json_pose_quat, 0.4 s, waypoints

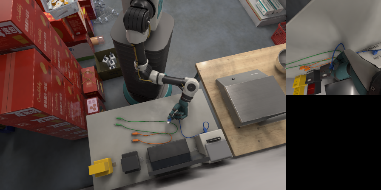R 303 -470 930, -47 -87 -15, 47 -11 -87, 2, tips 15 35 124, 16 59 126, 7 45 63, -10 43 56, -22 42 51. Base. Camera 248 -719 1844, -15 34 -93, 94 34 -3
{"arm": {"position": [0.303, -0.470, 0.930], "rotation": [0.003, -0.359, -0.667, 0.653], "gripper": 0.002, "thumb": [0.015, 0.035, 0.124], "index": [0.016, 0.059, 0.126], "middle": [0.007, 0.045, 0.063], "ring": [-0.010, 0.043, 0.056], "little": [-0.022, 0.042, 0.051]}, "base": [0.000, 0.000, 0.000]}

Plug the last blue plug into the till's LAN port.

{"arm": {"position": [0.311, -0.475, 0.932], "rotation": [0.018, -0.217, -0.711, 0.669], "gripper": 0.001, "thumb": [0.017, 0.045, 0.121], "index": [0.018, 0.048, 0.122], "ring": [-0.010, 0.044, 0.056]}}
